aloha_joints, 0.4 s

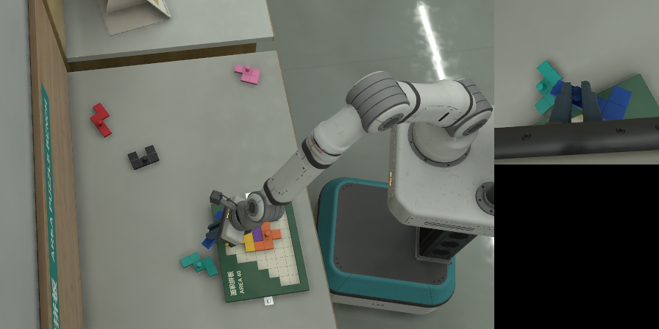R joints -35 45 106 96 -15 122, 606 312 84, 52 6 -85, -8 -99 -11, 11. Torso joints 588. Base. Camera 540 852 1676, 0 -42 -91, -99 -13 6
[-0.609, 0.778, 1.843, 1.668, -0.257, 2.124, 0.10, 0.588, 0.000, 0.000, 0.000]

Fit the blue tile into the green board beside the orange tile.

[-0.805, 0.790, 1.874, 1.827, -0.599, 2.329, 0.07, 0.588, 0.000, 0.000, 0.000]
